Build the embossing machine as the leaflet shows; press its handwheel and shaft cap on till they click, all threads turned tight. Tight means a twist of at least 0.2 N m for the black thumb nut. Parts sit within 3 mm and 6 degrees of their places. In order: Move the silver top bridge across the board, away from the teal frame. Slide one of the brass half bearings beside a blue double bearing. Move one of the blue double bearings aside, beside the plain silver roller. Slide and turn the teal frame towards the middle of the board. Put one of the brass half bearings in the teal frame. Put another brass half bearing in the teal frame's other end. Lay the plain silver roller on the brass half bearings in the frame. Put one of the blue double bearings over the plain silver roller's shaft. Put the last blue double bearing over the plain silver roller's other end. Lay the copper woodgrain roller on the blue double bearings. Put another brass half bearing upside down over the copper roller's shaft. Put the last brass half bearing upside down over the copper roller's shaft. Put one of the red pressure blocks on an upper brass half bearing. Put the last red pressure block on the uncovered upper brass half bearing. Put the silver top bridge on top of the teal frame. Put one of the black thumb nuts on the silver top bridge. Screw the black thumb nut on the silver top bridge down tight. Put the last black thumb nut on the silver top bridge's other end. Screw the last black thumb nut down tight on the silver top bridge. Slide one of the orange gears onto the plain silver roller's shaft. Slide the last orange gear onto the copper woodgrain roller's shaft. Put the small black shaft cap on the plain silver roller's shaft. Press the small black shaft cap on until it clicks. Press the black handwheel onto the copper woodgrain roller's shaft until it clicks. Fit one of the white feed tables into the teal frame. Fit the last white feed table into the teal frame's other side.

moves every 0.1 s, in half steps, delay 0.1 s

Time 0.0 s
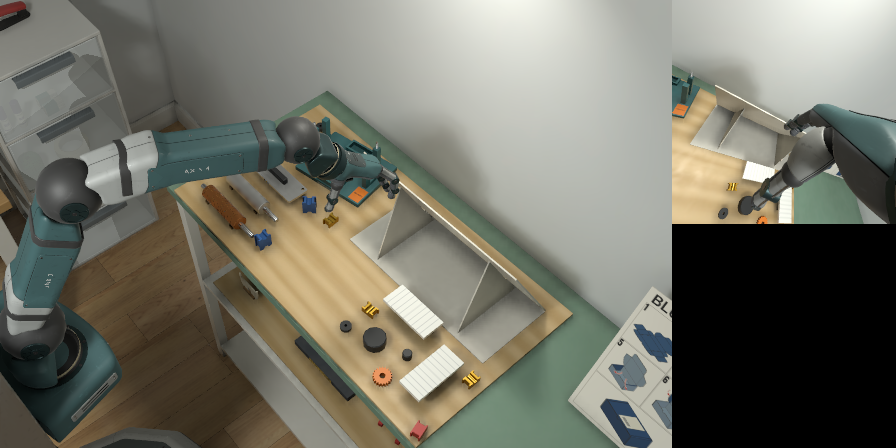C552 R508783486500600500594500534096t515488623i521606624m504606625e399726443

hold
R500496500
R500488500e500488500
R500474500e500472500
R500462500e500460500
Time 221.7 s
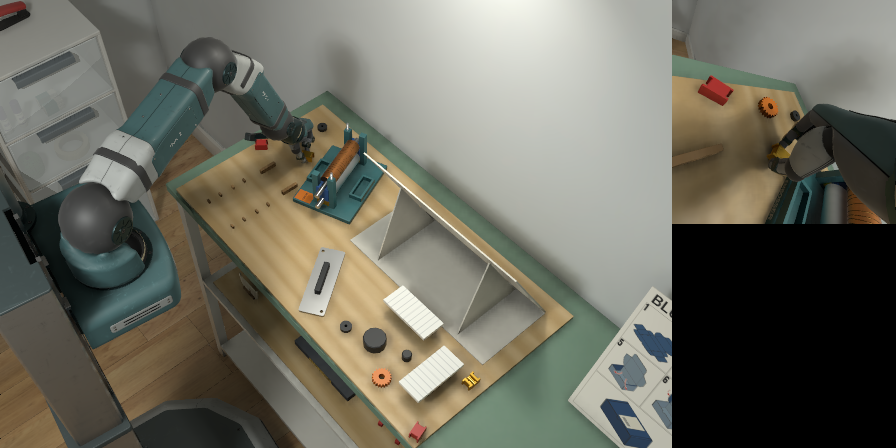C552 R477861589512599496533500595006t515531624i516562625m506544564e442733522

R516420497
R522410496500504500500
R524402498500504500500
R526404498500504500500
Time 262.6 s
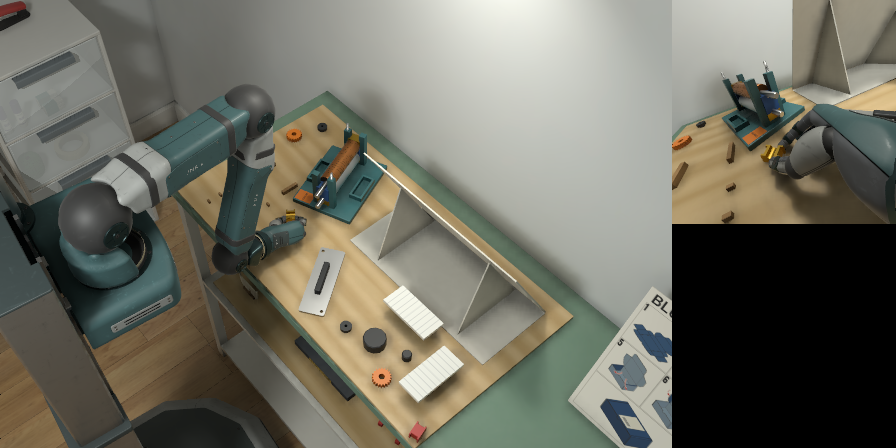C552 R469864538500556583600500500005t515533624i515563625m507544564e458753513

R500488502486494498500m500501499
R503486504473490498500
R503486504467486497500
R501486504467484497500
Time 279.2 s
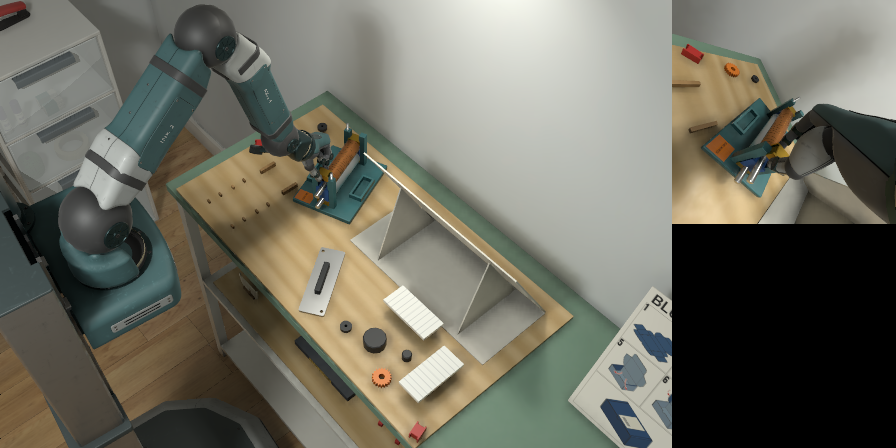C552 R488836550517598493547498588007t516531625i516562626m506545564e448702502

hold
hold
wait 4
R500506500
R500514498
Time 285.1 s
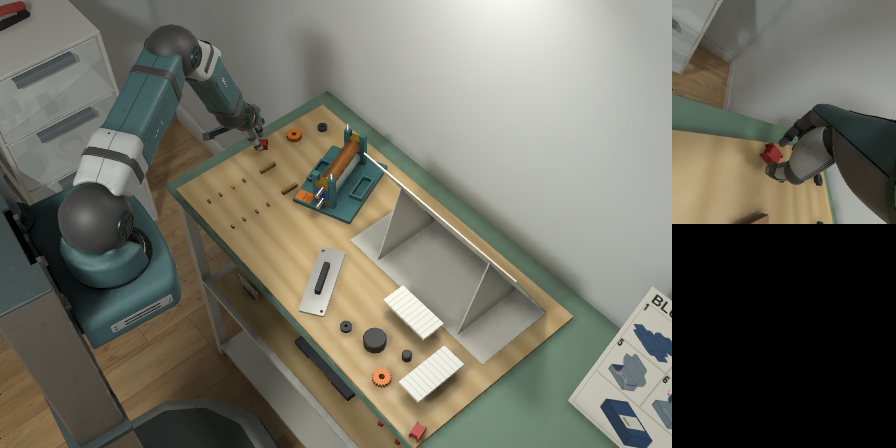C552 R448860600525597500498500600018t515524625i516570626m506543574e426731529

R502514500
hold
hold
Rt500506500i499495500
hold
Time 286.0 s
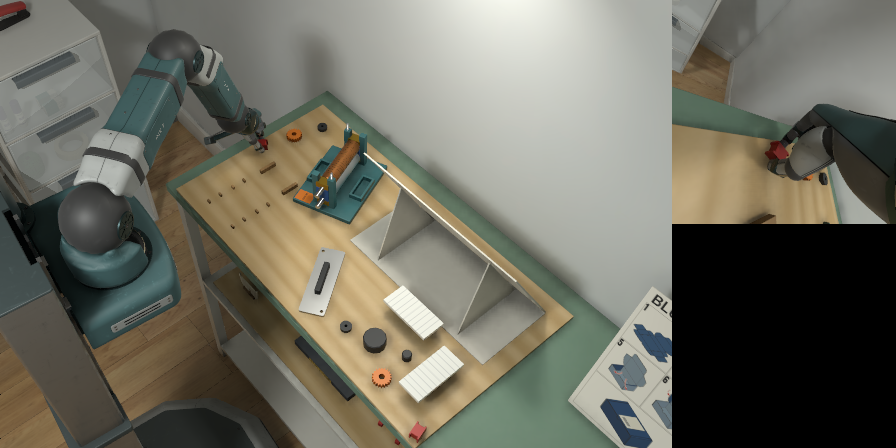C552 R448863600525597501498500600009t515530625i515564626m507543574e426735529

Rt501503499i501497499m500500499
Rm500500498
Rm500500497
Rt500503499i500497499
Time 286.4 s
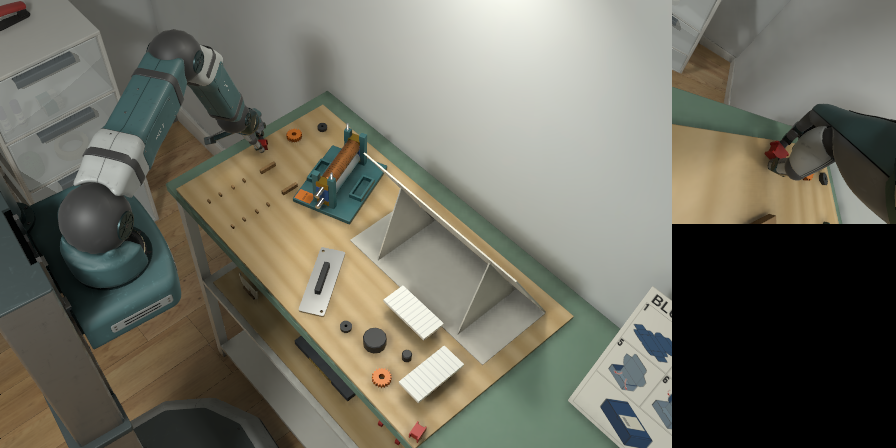C552 R448863600525597501498500600008t515530625i516563626m507544573e426735529

hold
R500500500500502502500
R502500500499510508500
R504500501500516512500
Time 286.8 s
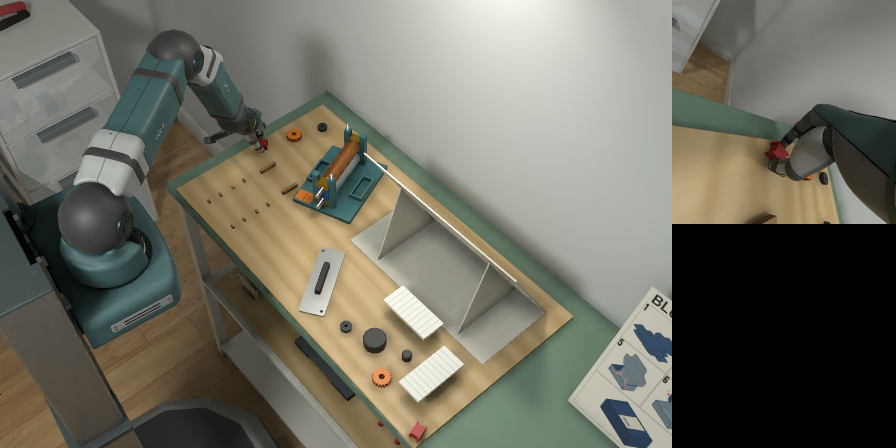C552 R448863600524597500499500600008t515530624i515563625m507544571e426735529

R504500501500520514500
R502500500500520514500
R502500500502512510500
hold
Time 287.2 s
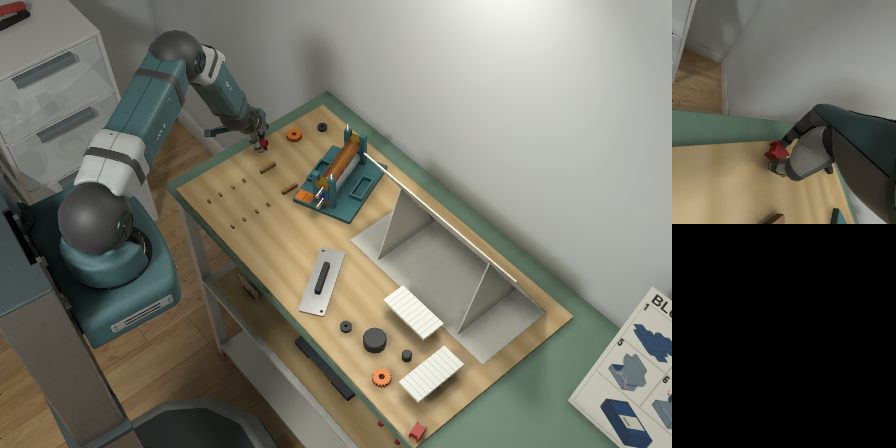C552 R448863600514599498512500599008t515530624i515563625m507544571e427735529

hold
R500500500500500500500t501505499i500496499
Rt501510498i501491498m500500498
Rt502515496i502486496m500500497
Rt502516495i502485495m500500497
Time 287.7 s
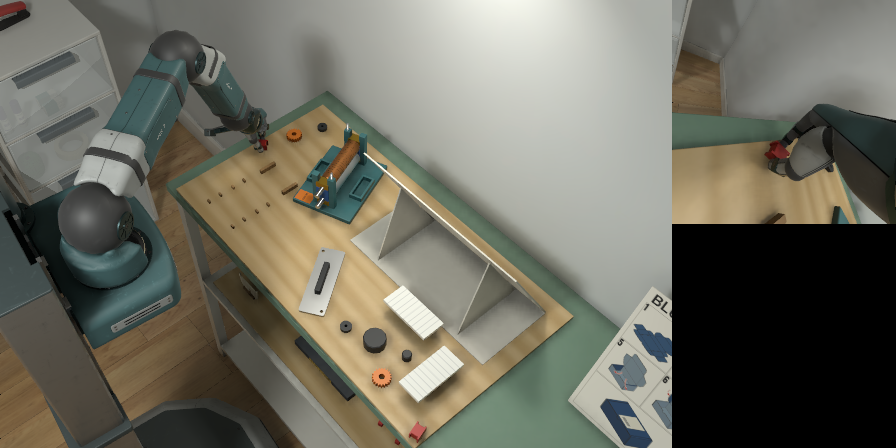C552 R448863600514599498513500599007t515531624i515563625m507544571e427735529

Rt502517495i503484495m500500497
Rm500500497
R500498500t502516495m500500497
R502488500m500500497
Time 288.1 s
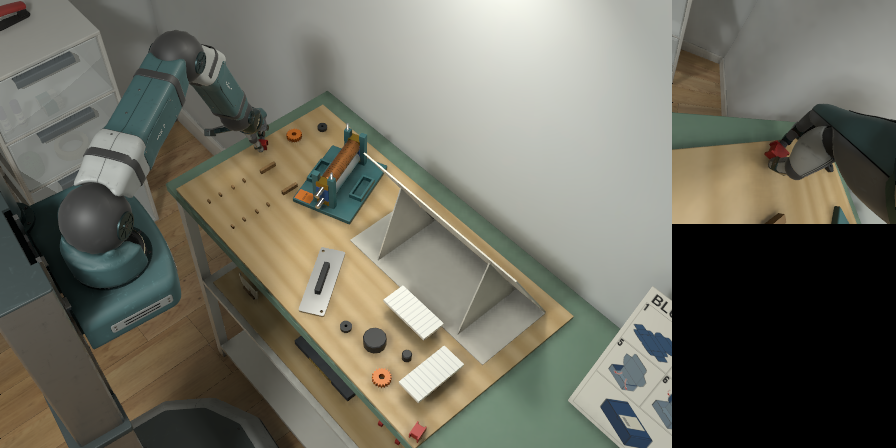C552 R448863600514599498513500599006t515532624i516562626m507544566e427735529

R502472500
R508452497500502500500
R517438495500504500500m500501499
R529424493500506500500
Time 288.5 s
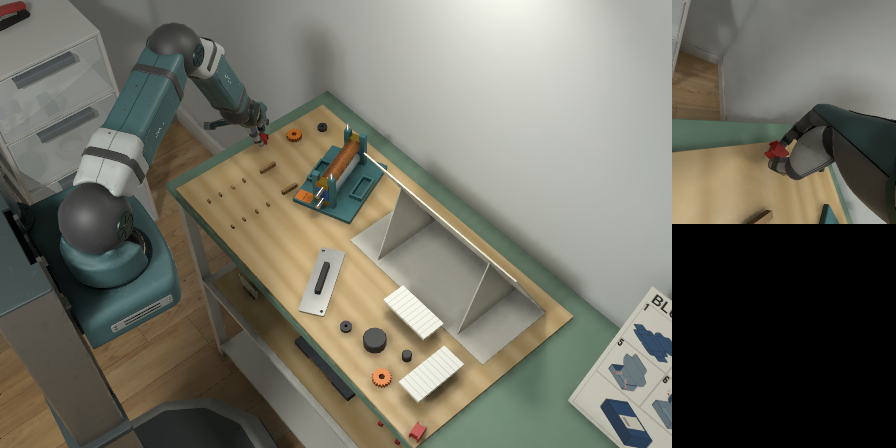C552 R450856600514599498514500599006t515532624i516562626m507544564e427730528

R539416489500508500500
R544410487498508500500
R548410486498508500500
R551414488500508500500
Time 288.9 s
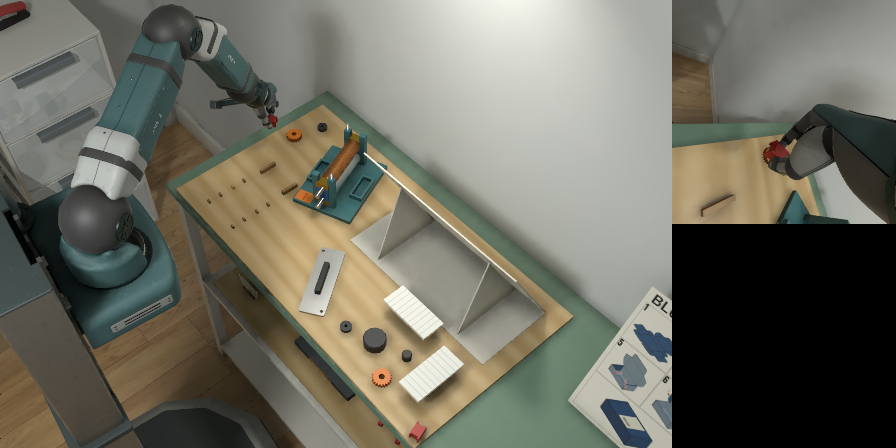C552 R457838598514599497519500598006t515532624i516562626m507545563e429716523

R557422487500510500500
R566438483498512500500
R578456479498514500500
R591476477500516500500
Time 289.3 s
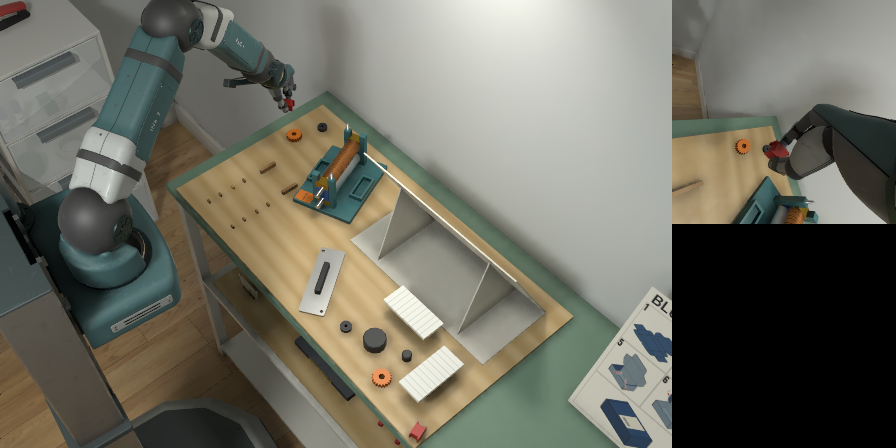C552 R470823595513599496527500596006t515532624i516562626m507545563e432706515

R599492473500518500500
R601506473500518500500
R599514473500516500500
R593522474500514498500
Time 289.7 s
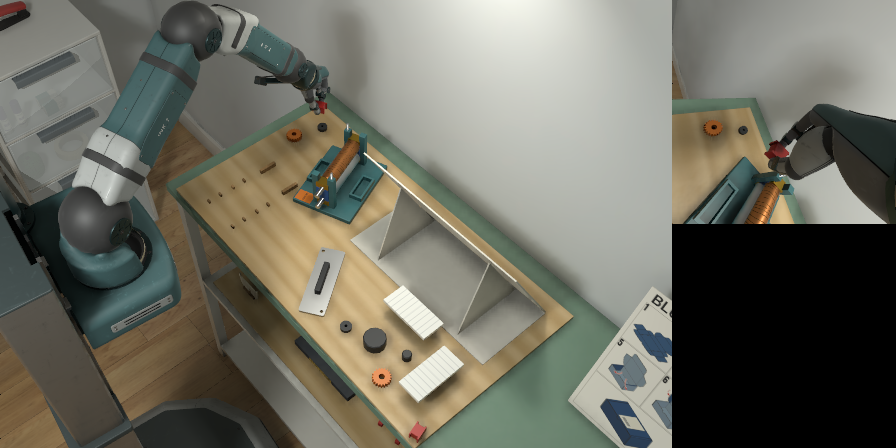C552 R490822589512599495539500592006t515532624i516562626m507545563e440707512

R585526476500514498500
R568526481500510500500
R548524486500508500500
R527518491
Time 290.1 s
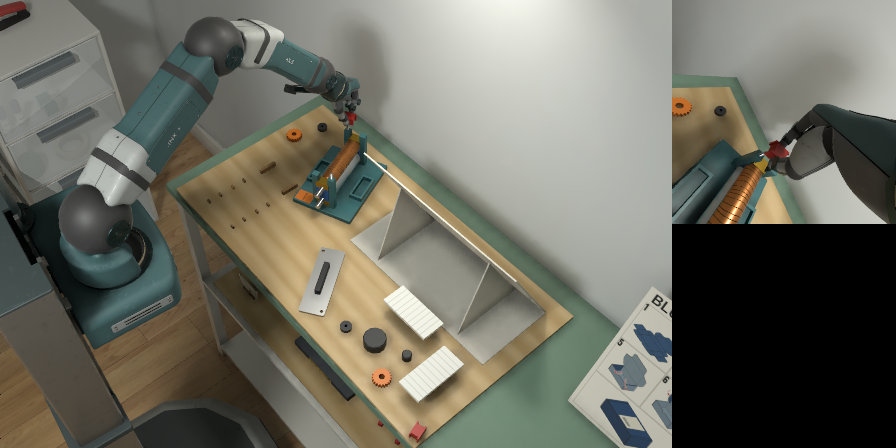C552 R505827585512599493547501589006t515532624i516562626m507545563e448714510

R512512496
R504506497
hold
hold
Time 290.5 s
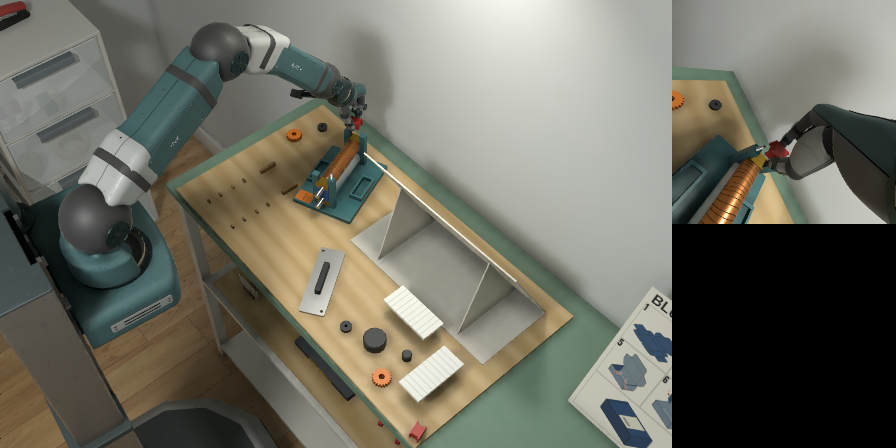C552 R508830584512599493548501588006t515532624i516562626m507545563e451717511

Rt503516495
hold
hold
hold
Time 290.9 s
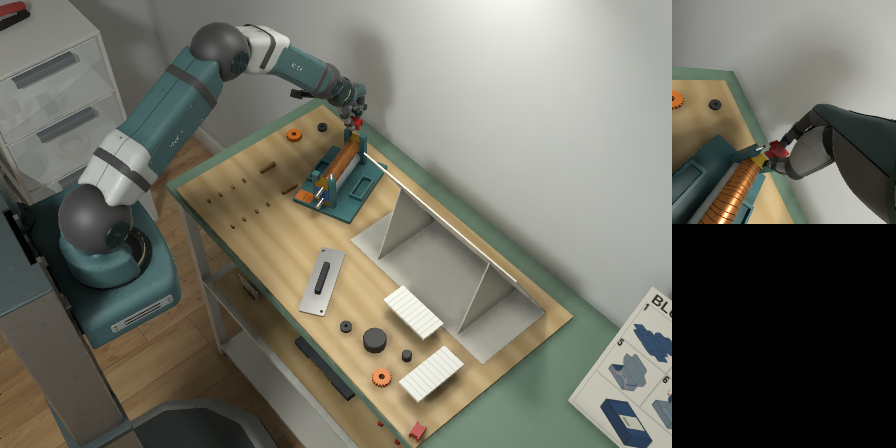C552 R508830584512599493548500588007t516532624i516562626m507545563e451717510

R502504500502502500500
R502510498504504499500
R502514498504504499500
R502516498504502499500
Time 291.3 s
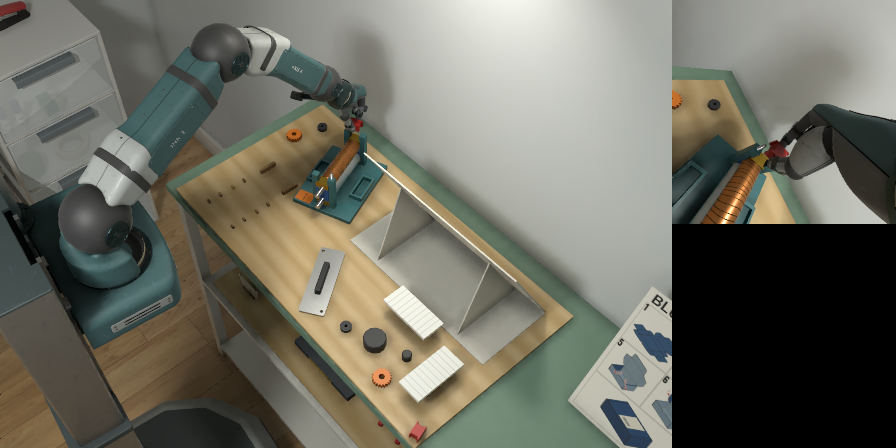C552 R508831584512599495549499587007t516532624i516562626m507545563e451717511

R502518500502502500500
R500516500
R500510500
R500506500
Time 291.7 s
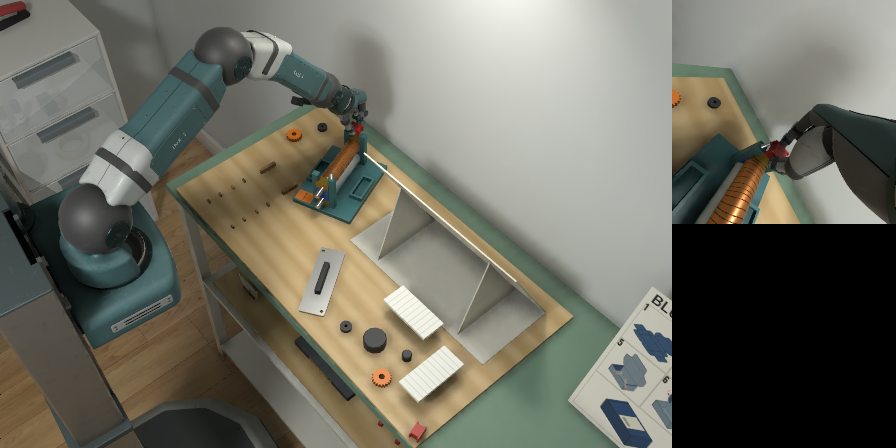C552 R508834584512599496550498587007t516532624i516562626m507545563e452720511

hold
R500502502
R500500500
R497500496
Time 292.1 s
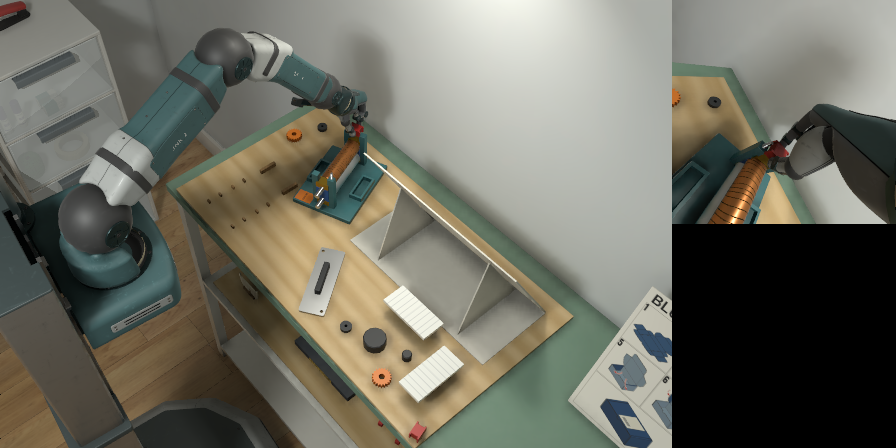C552 R508835584512599496550498587007t516532624i516562626m507545563e452720511

R499500496
hold
R500502502
R500502502
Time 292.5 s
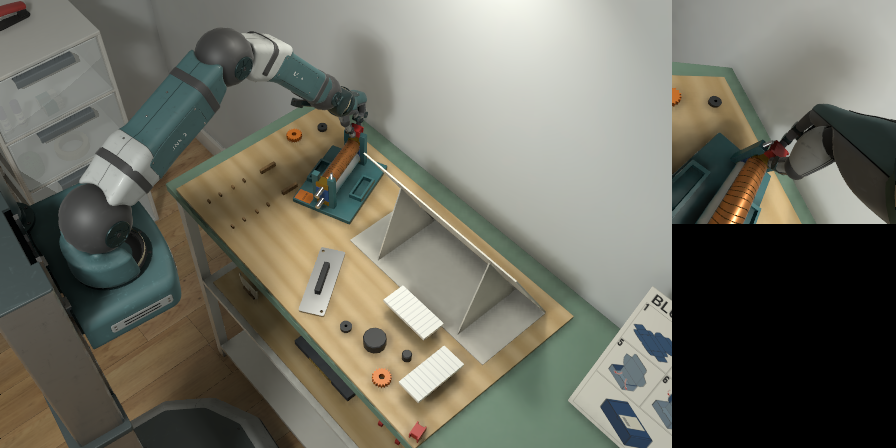C552 R508835584512599496550498587006t516532624i516562626m507545563e452720511

R500502500
R500504498
hold
hold
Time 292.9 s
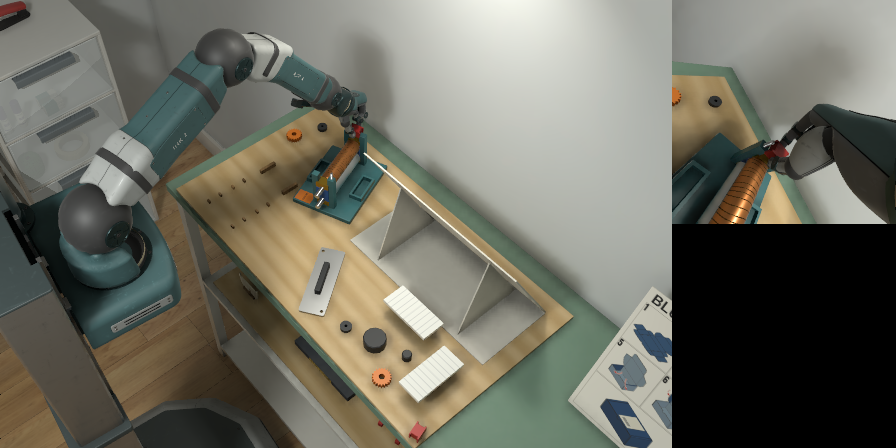C552 R508836584512599496550498587006t516532624i516562626m507545563e452721511

hold
R500500500
hold
hold
hold
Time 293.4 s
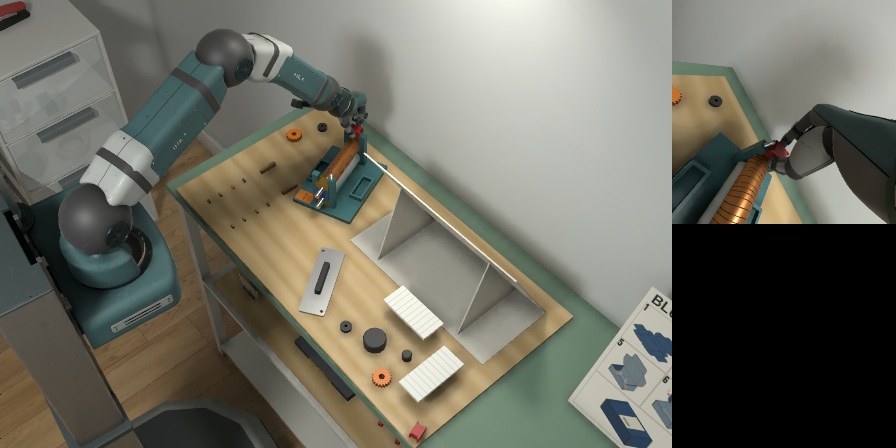C552 R508836584512599496550498587006t516532624i516562626m507545563e452721512

R500508500
R500514500
R500518500
R500514500
hold
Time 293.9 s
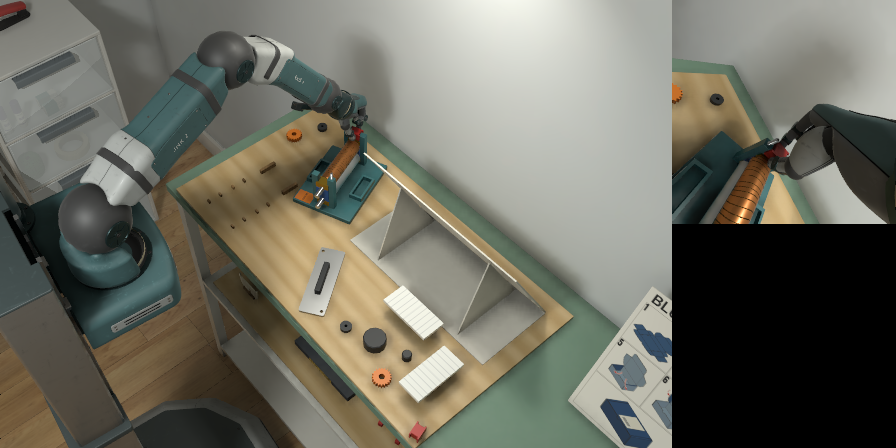C552 R508838584512599496550498587006t516532624i516562626m507545563e452723512

R500502500
hold
hold
Rt501508498i501492498
Rt500499500i500499500
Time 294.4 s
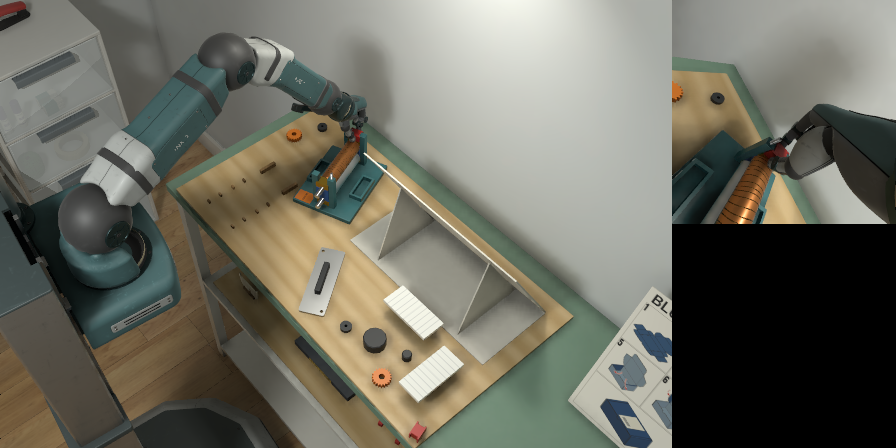C552 R508839584512599496550498587007t516532624i516562626m507545563e452723512

Rt500498500i500502500
Rt500496500i500504500
Rt500493500i500506499m500499503
Rt500493500m500500506
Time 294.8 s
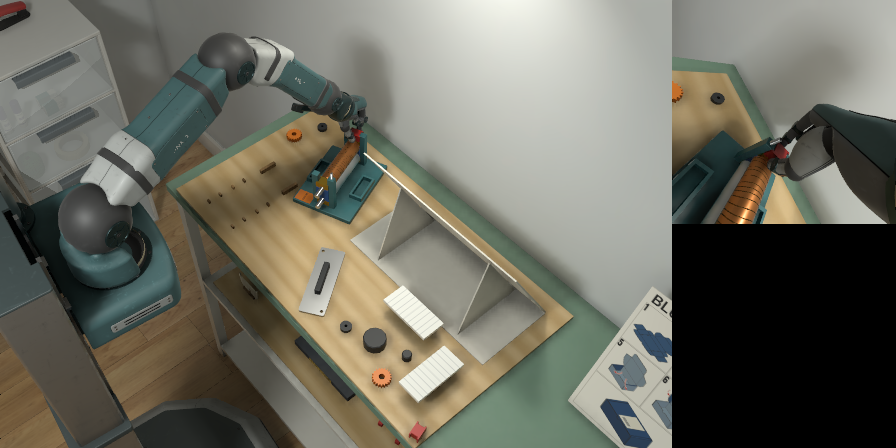C552 R508839584512599496550498587011t516530624i516566626m507545563e452723512

Rt499493500i499502500m500500506
Rt499495500m499500506
Rm499499505
Rm500500502
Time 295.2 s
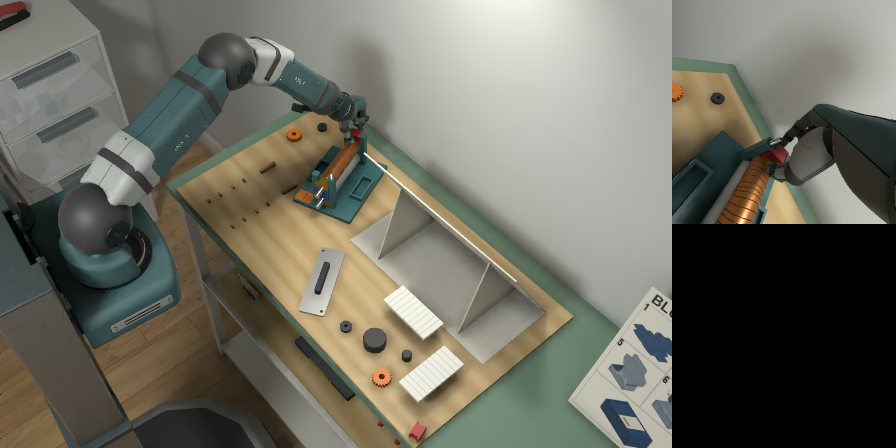C552 R508839584512599496550498587018t515524624i515569626m506544571e452723512

Rm500500502
Rm500500502
hold
R500492498t500499501
R500474498
R498458490500502500500t500501500
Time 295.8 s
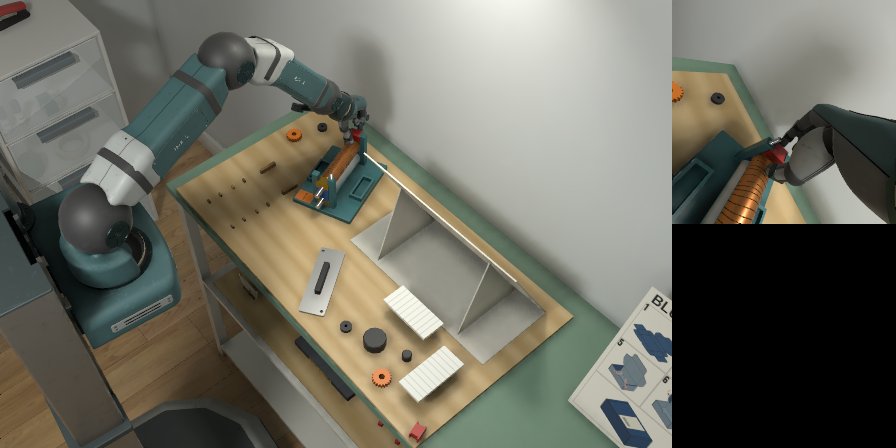C552 R508838584512599496550498587019t515522625i515569626m506543574e452723512

R494452475500504502500t500502500
R486458454502506502500t500502500
R479468433502508502500
R473476413503512504500t500499500i500501500
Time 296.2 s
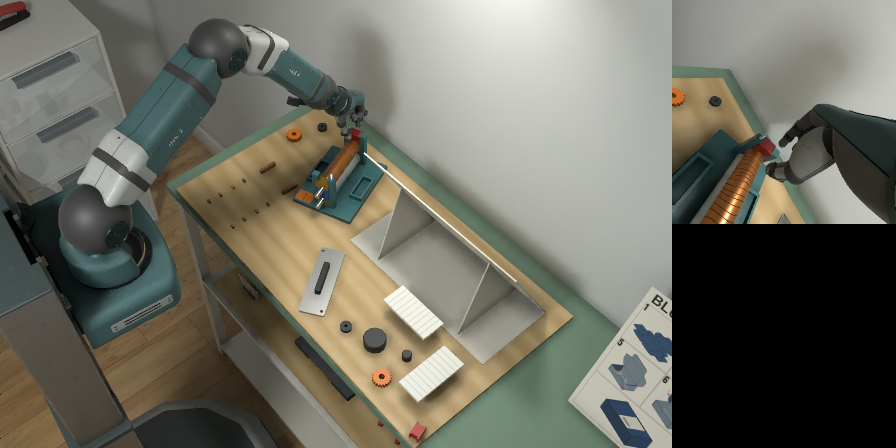C552 R506829577511599496553497585017t515524625i515569626m506543574e451713508

R469484402503514504500t500499500
R469488398503514506500
R468490396501516506500
R468490394503516506500
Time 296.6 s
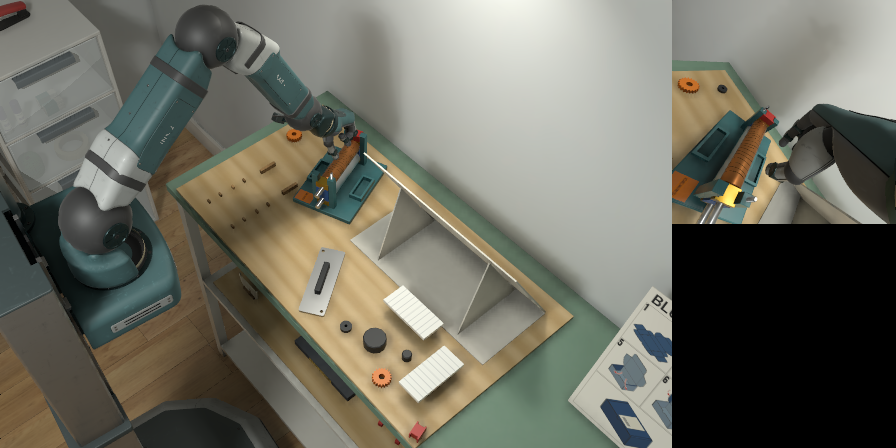C552 R499826557508600498561497579018t515523625i515570626m506543574e449701500

R468490394503518504500
R472490395503518504500
R478490394503520504500
R484492391503524506500
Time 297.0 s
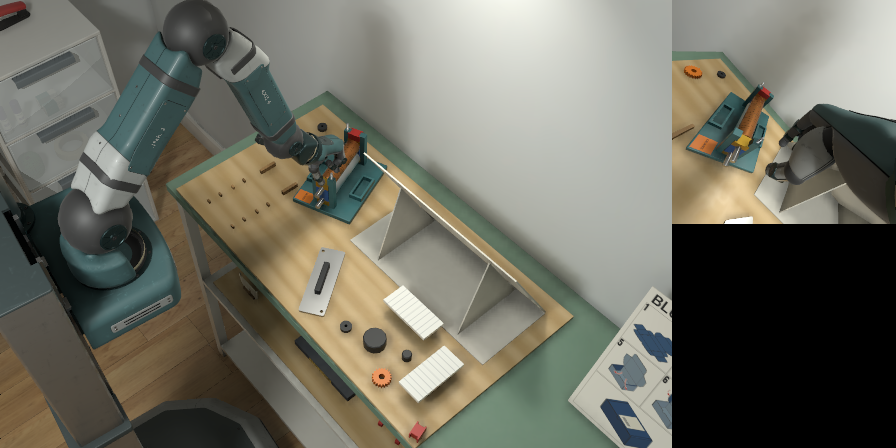C552 R492824535506600500571496570018t515523625i515570626m506543574e447691491

R492496392503526506500
R500498391503528504500
R506500388503532504500
R512500387503534504500
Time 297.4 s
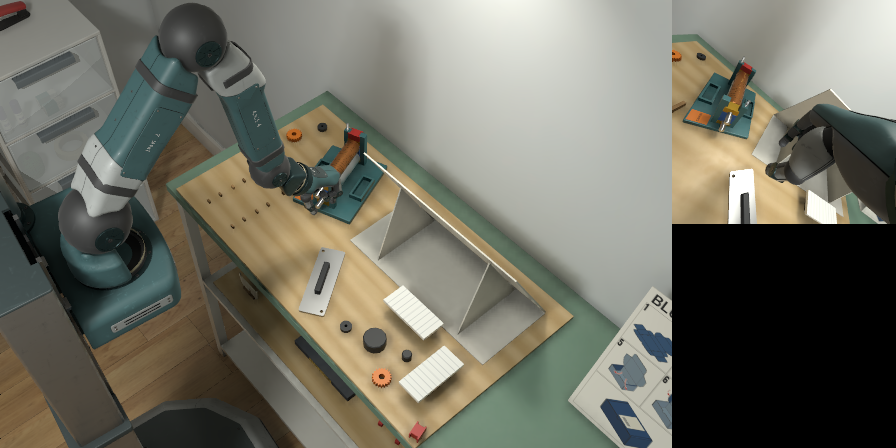C552 R490823513503600502583496555018t515523625i515570626m506543574e448686482

R513500386503536504500
R516500390505536503500
R518500391504536501500
R521502393504536501500
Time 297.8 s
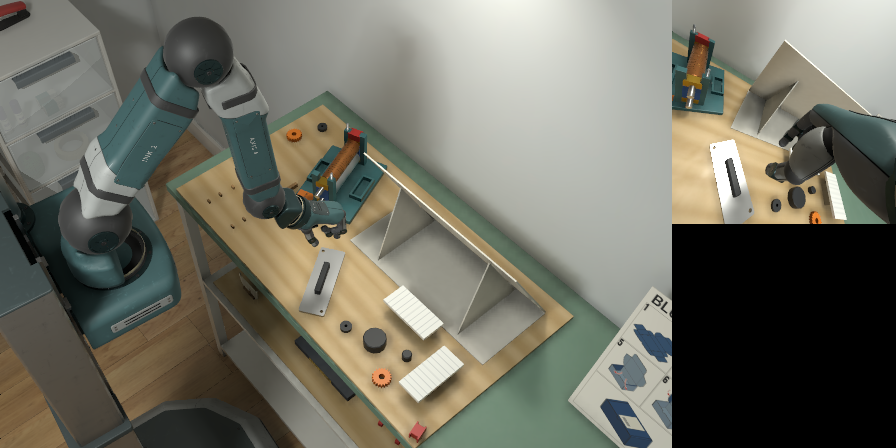C552 R492823491501600506595497532018t515523625i515570626m506543574e451684471

R525500394504536501500
R527502394504536501500
R527502396504536501500
R530508398504536501500
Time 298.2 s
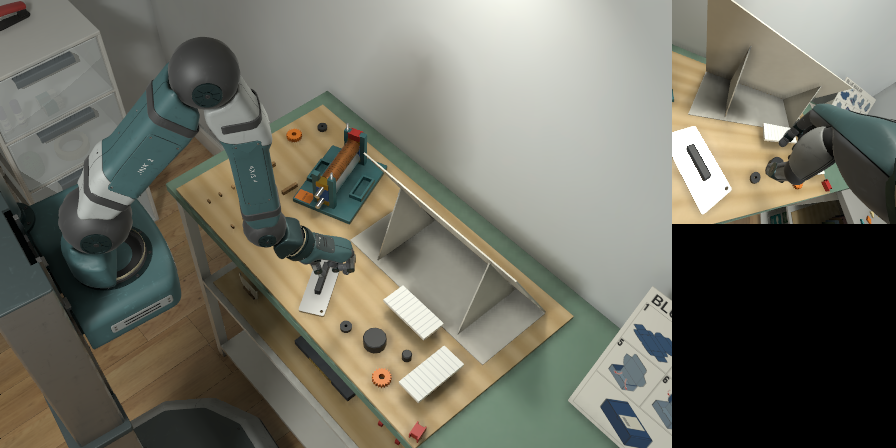C552 R496823470502600509600497506018t515523625i515570626m506543574e454684460

R536514399504536501500
R543524404504532499500
R550534409504530499500
R554544410504528499500
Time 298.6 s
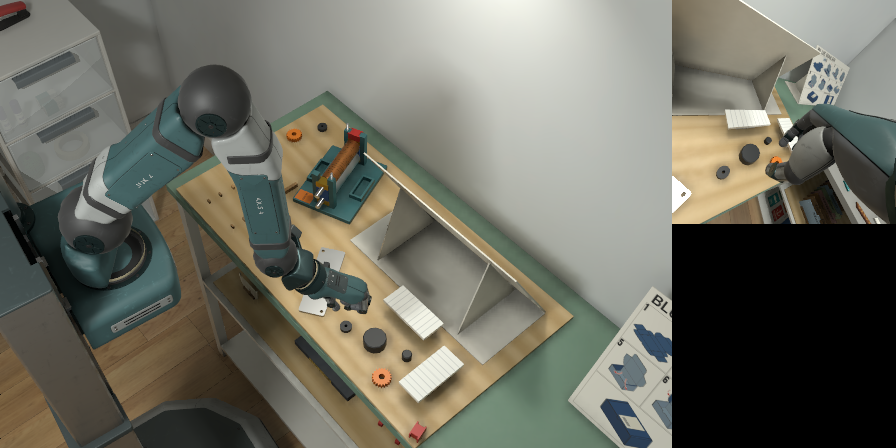C552 R504826451504599512598498481019t515523625i515570626m506543574e459687448

R556546412504526499500
R556548412504524499500
R557548414504524499500
R557548416504522497500
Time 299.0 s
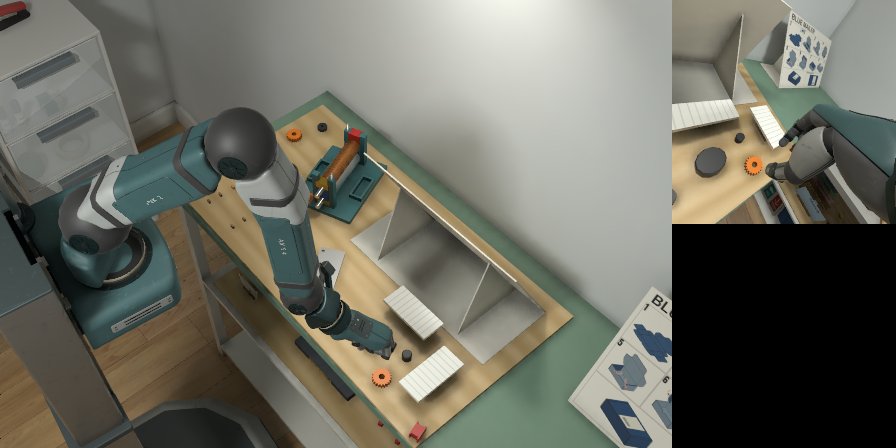C552 R515836434506599514593499462019t515523625i515570626m506543574e467697438

R557548416504520497500
R555548416504520497500
R551546418504518497500
R547540427504516497500
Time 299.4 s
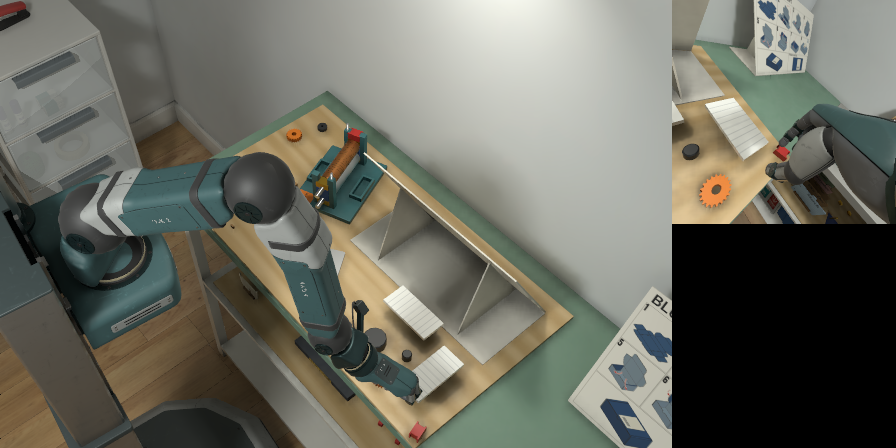C552 R527846417510598516586500449019t515523625i515570626m506543574e473709428

R538534439502514500500
R526522459502508500500
R511510480500504498500
hold
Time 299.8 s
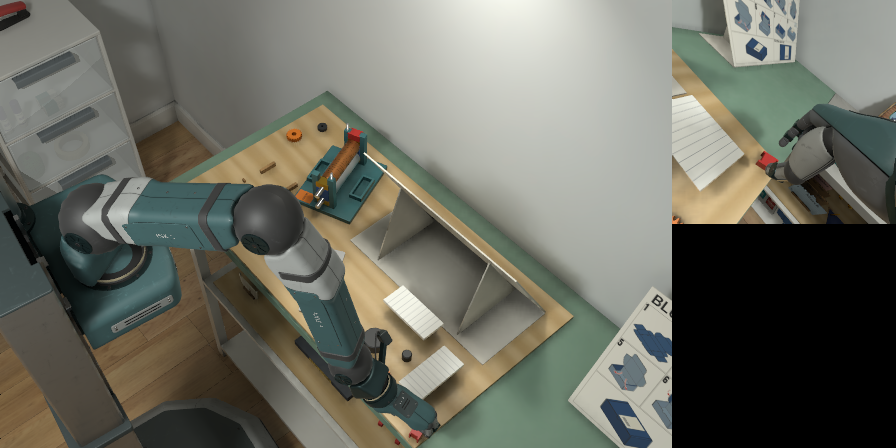C552 R534852406511598517581501442019t515523625i515570626m506543574e475718422

R498500498
hold
hold
hold
R500514502
